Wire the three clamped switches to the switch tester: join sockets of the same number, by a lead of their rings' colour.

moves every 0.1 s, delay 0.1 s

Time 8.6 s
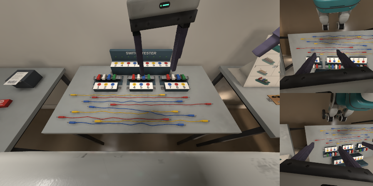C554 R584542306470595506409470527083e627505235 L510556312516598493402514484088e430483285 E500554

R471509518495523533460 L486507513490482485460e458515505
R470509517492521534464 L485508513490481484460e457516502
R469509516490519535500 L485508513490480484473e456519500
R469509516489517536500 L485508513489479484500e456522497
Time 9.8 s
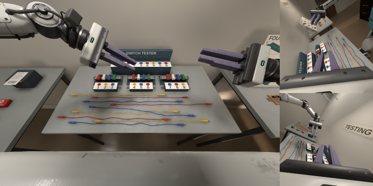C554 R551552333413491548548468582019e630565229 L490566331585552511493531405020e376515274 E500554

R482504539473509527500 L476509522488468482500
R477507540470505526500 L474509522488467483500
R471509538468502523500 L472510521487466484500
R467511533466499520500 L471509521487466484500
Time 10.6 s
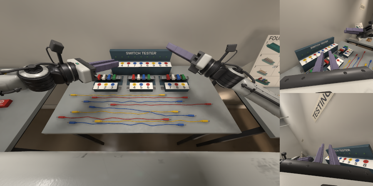C554 R528561360427495568544573552019e625562258 L466573348559532574580481444020e366528261 E500554

R492520514466509510500 L463512509486467493500
R498521513465515507500e496465523 L459514506485466494500
R502523510465519502500e492468524 L456516503485466495500
R503527505466520497500e486470528 L455516500485466497500
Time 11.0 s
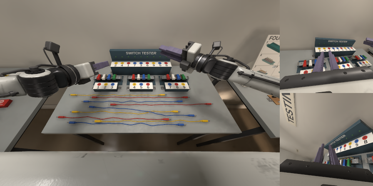C554 R525570366438523575536593501019e623547268 L449579352523546586593464495020e368528266 E500554

R506527498467521491500e482469531 L455516497485466499500
R507529489467520486500e474471536 L456516494485467500500
R508530480467518481500 L458516493486469500500
R509529473468517479500 L460516492487470501500
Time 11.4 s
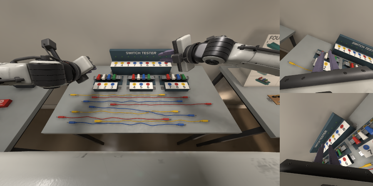C554 R527582364467566568540575447019e612535283 L430587350483564575582467547020e375523274 E500554

R508530469469517477500 L462518490488471502500
R507529468471519476500 L465518489489471502500e517498519
R504527467475521474500e433486534 L466520488489470502500e517500519
R501526468481523472500e426491529 L468521486489470502500e517503518
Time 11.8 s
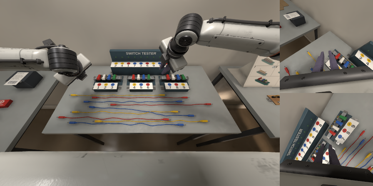C554 R530595350509594534538528412019e589528299 L414595345454575548553480582020e381523282 E500554

R497525471487524472500e421501523 L471522484489471502500e518504518
R493525473492523472500e418505514 L474523483490472503500e517506517
R491525478496519476500e424505505 L480527485492477503500e514513515
R492527486500514483500e440509499 L486530490495484502500
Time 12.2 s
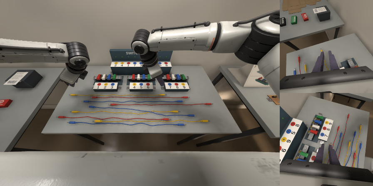C554 R529606338554584506510500400019e554529305 L402605338438577512513496599020e388526289 E500554

R495526492501508491500 L492528494497491501500
R498522497500503497500 L498521498
R499514500 L500513500
hold
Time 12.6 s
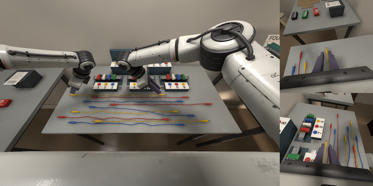C554 R527615335565576499499500400019e545534305 L399615336436577501502500600020e390531292 E500554

R500501500 L500501500500500500500
hold
hold
R511512502 L490512500
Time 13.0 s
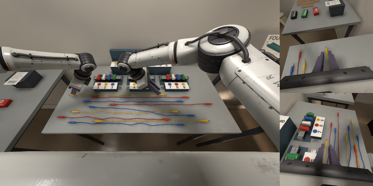C554 R527616335564577499499500400019e545534305 L399616336436577501502500600020e391532292 E500554

R521523503 L481523501500499500500
R517519504 L485519500
R507508506 L494508501
R504505504 L496504500
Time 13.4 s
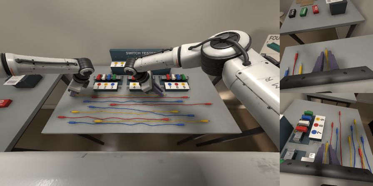C554 R533623336564577499499500400019e549538305 L394623336436577500500500600020e389535291 E500554

R504506501501500500481 L496506500500500500480
R503504500 L497505500
R501502500500500500500
hold
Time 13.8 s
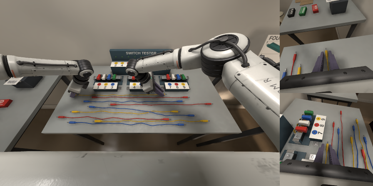C554 R534624337564577500499500400011e550539306 L392624337436577500500500600015e389536291 E500554

hold
hold
R500501501 L500500500
R499496501 L502495500
R496488501 L504488501501500500500
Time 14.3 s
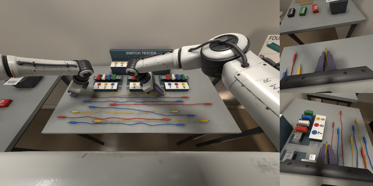C554 R534624337564577499499500400009e550538306 L393624336436577500501500600009e389535291 E500554

R492476501502502503500e503482500 L509476503502498497500e499495499
R489468502504504508500e511474500 L514468505504496492500e493481493
R487466503506507514500e524470499 L518464507508492486500
R485467504509510519500 L523464510511489482500
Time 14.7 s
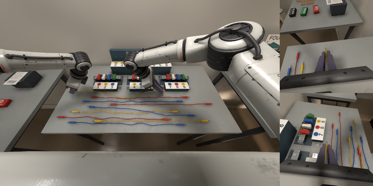C554 R530613338558582501495505400009e555528305 L397613338442582502496495600010e385529287 E500554

R481474506510511521500 L530468510512488479500
R477482507511511522500 L536471510512488478500
R475490507511512523500 L542475509512487477500
R473494507511512524500 L546477508513487477500
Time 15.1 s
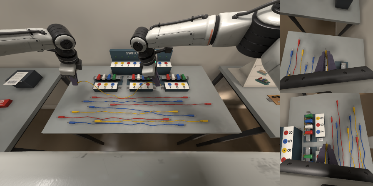C554 R522603341530595509475516404009e569522303 L411600342470595509474482595010e380525281 E500554

R473496507512512524500 L547479508513487478500e492497490
R473497508512511523500 L546480512513487478500e494497492
R474498508511511522500 L545484522512488478500e497502497
R474498508510511522500 L543489533512489478500e502506504
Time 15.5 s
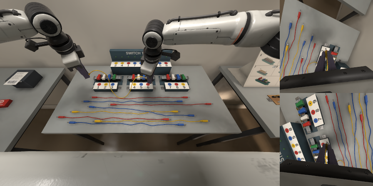C554 R510601344499597524453520414009e581524301 L432590347499597525449478583010e377525279 E500554

R475499509510510521500 L542495544512489479500e508507511
R477499509510510520500 L541498552512489480500
R477500508510510520500 L540499556512489480500
R477500508510510520500e512518497 L539500556512489480500
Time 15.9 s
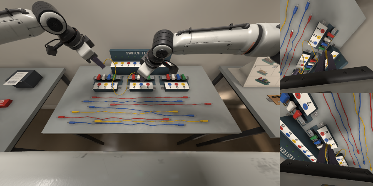C554 R499601348475588541434515426009e588530299 L450588366522588542430484570010e383529285 E500554

R479502508510509520500e510520497 L536502552512489481500
R482505507509509518500 L531506546512490483500
R488512505508507515500 L522514533510492486500
R492518504506505511500 L513520520507494489500
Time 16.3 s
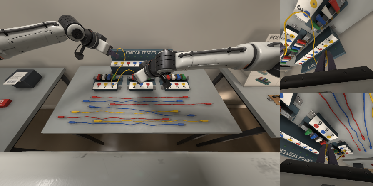C554 R491602351459572556422505438009e591540298 L465589387536572560417495556010e390537292 E500554

R496518502504504507500 L505520510505496493500e502514501
R499514502502503504500 L501515504503498497500
R500508501501501502500 L499508500501499499500
R501503500
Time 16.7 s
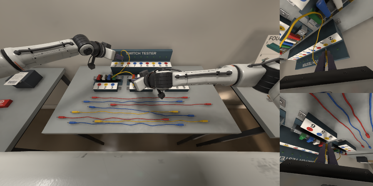C554 R489610352456565562419500442009e591550297 L468597391539564566414500551010e390543292 E500554

hold
hold
R501503501500500501500 L499504500501500500500
R502506501 L499508499
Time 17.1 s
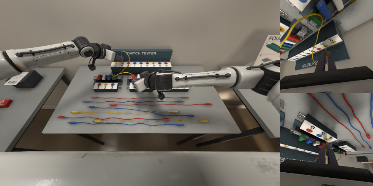C554 R490610352455564562419500442009e592550297 L467597391539564566414500551010e390543292 E500554

R502509500500500501500 L499511499501500500500
R501512500 L500512500
R501515499498500499500 L499517499498500501500
R502519498496501498500 L498523497495500502500
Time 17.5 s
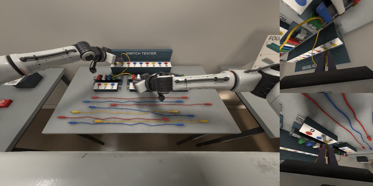C554 R490614353454563562419499442009e592554296 L467602391539563567414499551010e390546292 E500554

R503521497495501497500 L497527496494499503500
R503524496494501496500 L497529495493499504500
R503522497 L497530495
R503521497494500497500 L497528495
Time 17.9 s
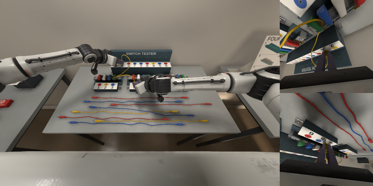C554 R490617353456565562418499443010e591555297 L467605392538565566414499550011e391547294 E500554

hold
R503518497
R503517497496501498510 L497524496495500503510
R501510499498500500500 L498514498498500501500
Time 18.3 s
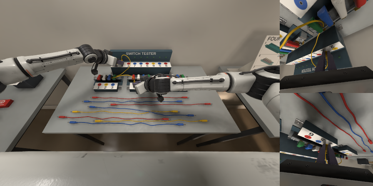C554 R490617353456565561418499442010e591555297 L467605392538565566414500550010e391547293 E500554

R500503500501500501500 L500504500501501499500e497500498
R500501501501500501500 L502502500e498497499
R500500500 L503501498
R504497498e503493500 L500497495499500501500
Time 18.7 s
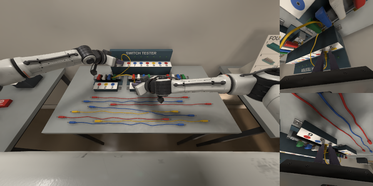C554 R490616352454563563419499442019e592555295 L467604391539563567414500551019e390546292 E500554

R507491492 L496491490
R511479484498499498500 L490479483499502502500
R516470479497497495500 L487470477497504505500
R520463477495494489500 L485464473494506510500
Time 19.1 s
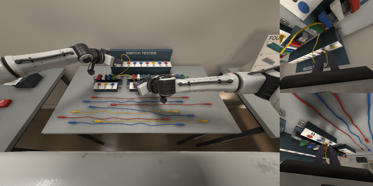C554 R494610347455565561419500441020e597548294 L464598385539565566415498552020e385541287 E500554

R523462477493492484500 L485463470491508515500
R527470481491491481500 L485473468489510519500
R531481485489489478500e499453496 L485486466487512521500
R535491490488488476500 L486499465486513523500
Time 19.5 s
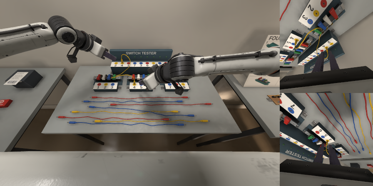C554 R505596338466581548428511431020e600527292 L457585372529580552424487563020e383529286 E500554

R537497492487488475500 L486506465486514524500
R539500493487488475500 L486509465486514524500e517482511
R540499494487487475500 L484510466485513524500
R542501494488487475500 L483511467485513525500
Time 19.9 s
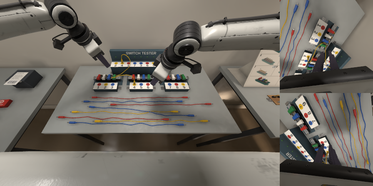C554 R521595335492596527448519417020e596518293 L450587357506595531445478580020e389522289 E500554

R543505495488488475500 L483513468486514525500
R546508496488488475500e484493506 L483516470486514524500
R547509496488488475500e485495506 L482518471486513524500
R547509496488488476500e485499507 L482519472486512524500
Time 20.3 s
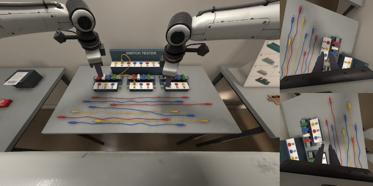C554 R540597332524597510472517405020e590515295 L443593344475596512471480594020e398519295 E500554

R545511497489488476500 L483519474487512523500
R538516498491489479500 L485523479488511520500
R529522498492491482500 L488527484490510517500
R517529499494494486500 L493532491492507513500e523516512
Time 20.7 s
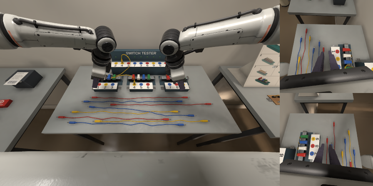C554 R558603331553585502493506400020e584519299 L436602333446584503493492599020e409523301 E500554

R507532500496496491500 L497534496494505509500e523518511
R502527500497497494500 L498528499497503506500
R501518500498498497500 L499519500499502503500
R500509500500499499500 L500509500
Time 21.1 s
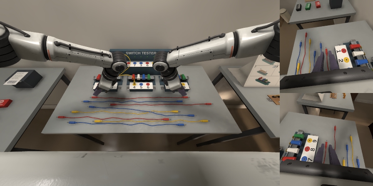C554 R561615330564577499499500400020e577527302 L434615331436577501501500600020e416530304 E500554

hold
hold
hold
R511512500 L489512500
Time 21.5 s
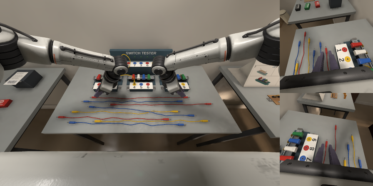C554 R561616330564577500500500400020e577527303 L434616332436577501501499600020e416530304 E500554

R521524500500501500500 L480523500499500500500
R519522500e507509499 L482522500
R510513500500500500480 L490513500500500500480
R504505500 L496505500
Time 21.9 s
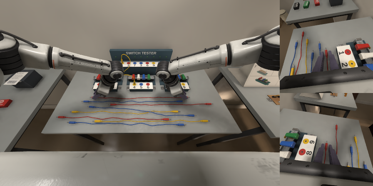C554 R568624330564577499499500400020e580530302 L427624332436577500501500600020e412534303 E500554

L499502499
hold
hold
hold
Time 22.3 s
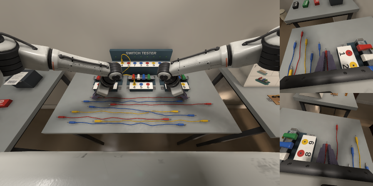C554 R569624330564577499499500400010e580530302 L427624332436577501501500600010e412534303 E500554

R500500500 L500500500
R498495500 L502495500
R495487501 L505487500500499499500
R491475503502502504500 L510475502502498496500
R487466506505505509500 L516466504505495491500e492477495
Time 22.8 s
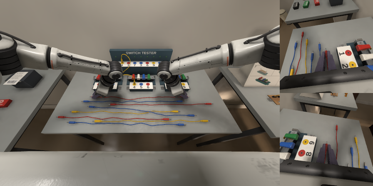C554 R567620330564577500499500400010e581527301 L429620332437577501500500600010e411531303 E500554

R483462510508508515500 L522463506508492485500
R478461514510511520500 L529464509510490480500
R473461515511512524500e527479482 L538470511511488477500
R468462515512512525500 L547475512512487475500
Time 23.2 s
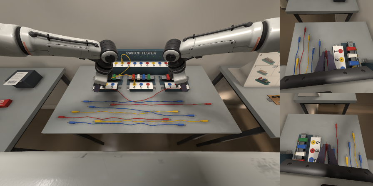C554 R559604336543590504484512402010e592517295 L440605335457590505486488598010e403523298 E500554

R464463514513513525500 L553480512513487475500
R462464514513513525500 L555482512513488475500e494497496
R462467518513512525500 L557485512512488475500e496500498
R462472525512512525500 L557486513512488475500e496504499
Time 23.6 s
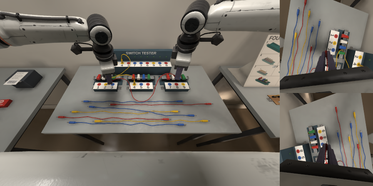C554 R543587342509598518459520411010e600514288 L463596340491598518462480590010e401521297 E500554

R463481537512512524500 L555491513512488475500e499508501
R464490549512512523500 L553496514512488476500
R464496559512512523500 L552499514512488477500
R465499563512511523500e489520513 L551500514513489477500
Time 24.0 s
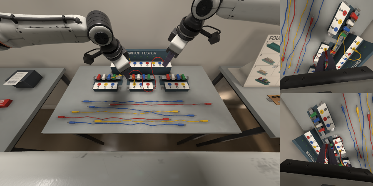C554 R527580360480591536437516424010e600519291 L487593346521591536439483577010e402526298 E500554

R468502561513511522500e487520513 L549501514512490478500
R471504556512511521500e487522512 L544505512511490479500
R478513542510508517500 L533514509509492483500
R486523528508506512500 L522523506507494487500
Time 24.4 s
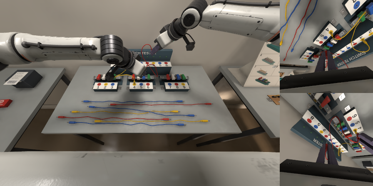C554 R514581385461574555422505437010e594528296 L507594351540574554424494564010e407537301 E500554

R493531514505504508500 L511530503505496491500
R497534504503503505500 L503533501503498495500
R500527500502502503500 L499527500502499497500e498521496
R500518499 L499517500501499498500
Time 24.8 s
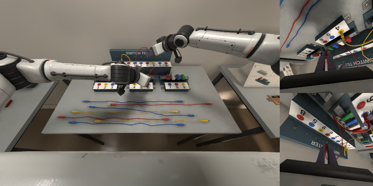C554 R511594390457565562418500442010e594538297 L511606352545565561420500560010e407550300 E500554

R501509500501500501500 L499508500
L500503500
R500500500500500500500
L500500500
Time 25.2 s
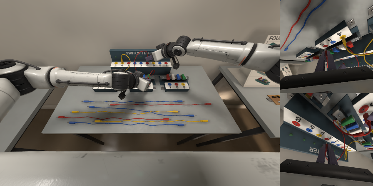C554 R512597390456564563418500443010e594539296 L511610352546564561420500560010e407552300 E500554

R500501500 L500501500
R502504500 L499504500501500500500
R502508500501500500500 L499507499
R502510500 L499510500
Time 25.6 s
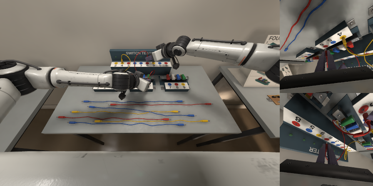C554 R512598390456564563418500443010e594540296 L511611352546564562420500560010e407553300 E500554

R501512499 L500512500
R501517499498500498500e496503502 L500515499498499501500
R502523497495501497500e492501504 L498519498496499503500e505502502
R502527496494501496500 L497522497495499503500e506500502
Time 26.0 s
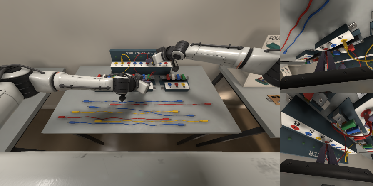C554 R512601391456564564418501443010e593541297 L511614352545564562419499559010e408555300 E500554

R503532495493500496500 L496526497493499504500e505503501
R503529495493500496500 L496525497e504504501
hold
hold
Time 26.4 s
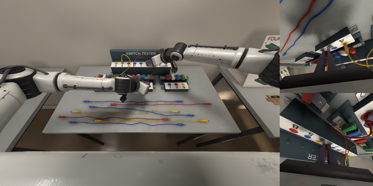C554 R512604391457566562418501443010e592542299 L511617353544566561419500559010e409556301 E500554

hold
R502514498498500499510 L498510499499500501510
R500504500501499501500 L500503500502501499500
R500501500501499501500 L500501501
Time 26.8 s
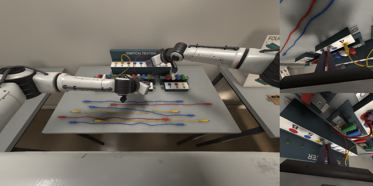C554 R512604391456564563418500443010e594542297 L510617352545564563419499559017e407557299 E500554

R500500500 L501501499
R502497496 L499497495
R506491491500500499500 L495492491
R512480484499499497500 L489480485499501502500
